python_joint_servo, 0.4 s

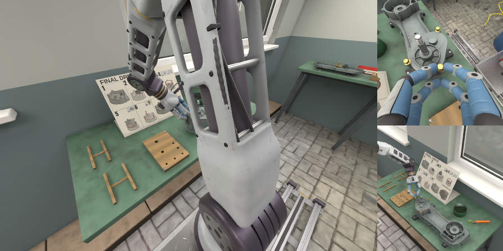R joints 4 19 118 -42 67 -131, 699 -177 136, -27 -59 -76, -90 44 -2, 9, tips 18 -12 146, 18 14 146, -18 8 146, -18 -5 146. Torso joints 328. Base. Head -39 40. Camera 303 136 490, 59 -48 -64, -63 -77 0
arm.servo_j([0.062, 0.336, 2.063, -0.726, 1.162, -2.294])
arm.gripper.move(0.009)
arm.move_thumb(0.018, -0.012, 0.146)
arm.move_index(0.018, 0.014, 0.146)
arm.move_middle(-0.018, 0.008, 0.146)
arm.move_ring(-0.018, -0.005, 0.146)
torso.move(0.328)
base.move(0.000, 0.000, 0.000)
head.move(-0.685, 0.699)

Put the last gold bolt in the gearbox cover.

arm.servo_j([0.069, 0.334, 2.071, -0.732, 1.154, -2.293])
arm.gripper.move(0.000)
arm.move_thumb(0.018, -0.008, 0.145)
arm.move_index(0.020, 0.009, 0.144)
arm.move_middle(-0.018, 0.004, 0.145)
arm.move_ring(-0.018, -0.001, 0.145)
